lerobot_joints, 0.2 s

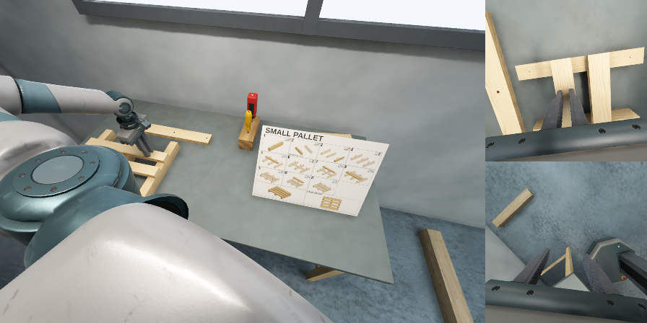R joints 109 89 -108 117 -89 91 -38, 421 -546 276, 1 0 -100, -91 40 0, 76. L joints 77 102 -113 101 85 -55 -66, 275 697 79, -1 2 -100, -91 -40 0, 15. Torso joints 774. Base. Head 37 54. Camera 106 36 730, 47 36 -80, 61 -80 0
{"right_j1.pos": 109.2, "right_j2.pos": 89.2, "right_j3.pos": -108.0, "right_j4.pos": 117.0, "right_j5.pos": -89.5, "right_j6.pos": 90.7, "right_j7.pos": -38.4, "right_grip.pos": 60, "left_j1.pos": 77.1, "left_j2.pos": 102.5, "left_j3.pos": -113.0, "left_j4.pos": 101.1, "left_j5.pos": 84.8, "left_j6.pos": -54.9, "left_j7.pos": -66.3, "left_grip.pos": 11, "t1.pos": 773.8, "forward.pos": 0.0, "left.pos": 0.0, "turn_left.pos": 0.0, "pan.pos": 37.2, "tilt.pos": 53.8}

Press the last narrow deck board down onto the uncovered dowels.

{"right_j1.pos": 109.5, "right_j2.pos": 89.0, "right_j3.pos": -107.7, "right_j4.pos": 117.1, "right_j5.pos": -89.2, "right_j6.pos": 91.3, "right_j7.pos": -38.1, "right_grip.pos": 60, "left_j1.pos": 78.1, "left_j2.pos": 103.3, "left_j3.pos": -113.2, "left_j4.pos": 101.3, "left_j5.pos": 85.4, "left_j6.pos": -55.5, "left_j7.pos": -67.2, "left_grip.pos": 11, "t1.pos": 771.3, "forward.pos": 0.0, "left.pos": 0.1, "turn_left.pos": 0.0, "pan.pos": 37.2, "tilt.pos": 53.8}
